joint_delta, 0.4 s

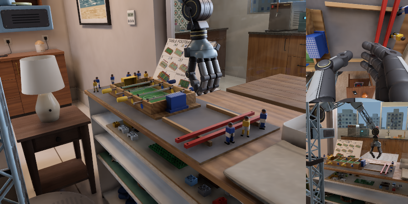R joints 7 59 -33 102 53 31 14, 642 -367 151, 1 -8 -100, 6 -99 8, 22, tips 0 -24 176, 30 21 178, 0 21 178, -30 22 178. Torso joints 731. Base. Camera 53 -1098 420, 44 84 -32, 88 -48 -6

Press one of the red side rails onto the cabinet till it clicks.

R588577509391497520470501t500500500i500500500m500500500r500500500 B500500500
